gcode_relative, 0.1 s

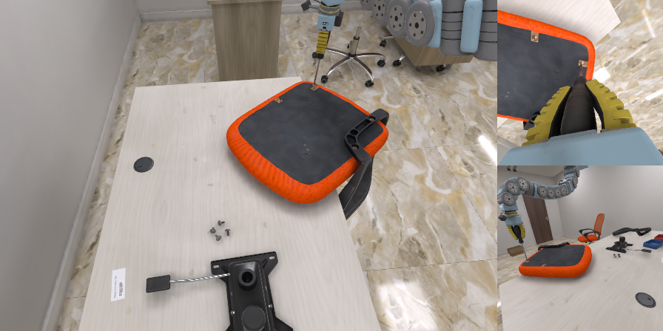R 789 -66 252, 0 0 -100, 71 -71 0, 18. Base. Camera -20 592 854, 57 -25 -78, -43 -90 -2

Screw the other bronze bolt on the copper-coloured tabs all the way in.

G91 G1 X0.3 Y0.5 Z0.0 A-0.1 B0.0 C12.0 S3.7
